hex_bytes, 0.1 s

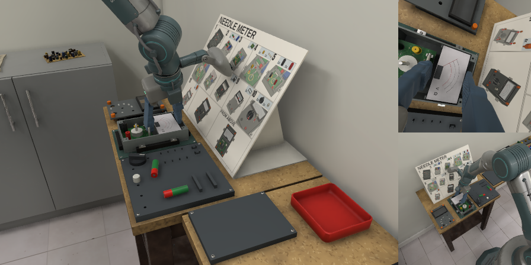R -74 398 765, 4 92 38, 92 -18 34, 64. Base. Camera 431, -1 50 86, 100 3 0

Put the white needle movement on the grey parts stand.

8077F88098008008004A8800800800
